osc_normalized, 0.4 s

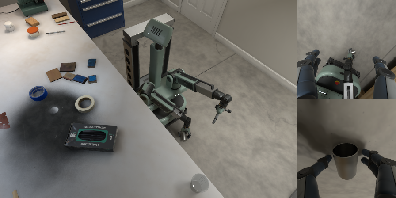R 461 24 28, 19 -14 -97, 62 78 1, 74, tips 0 -46 146, 12 45 147, -12 45 147. L 580 171 493, 0 0 -100, 47 -88 0, 126, tips 0 75 145, 12 -74 147, -12 -74 147. Camera 873 -781 1848, -46 35 -82, 58 81 2

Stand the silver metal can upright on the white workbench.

[0.000, 0.001, -0.010, 0.000, 0.000, 0.000, 0.23, 0.000, 0.080, 0.001, 0.000, -0.087, 0.000, 0.000, -0.087, 0.000, 0.000, 0.000, 0.000, 0.000, 0.000, 0.000, -1.00, 0.000, 0.000, 0.000, 0.000, 0.000, 0.000, 0.000, 0.000, 0.000]
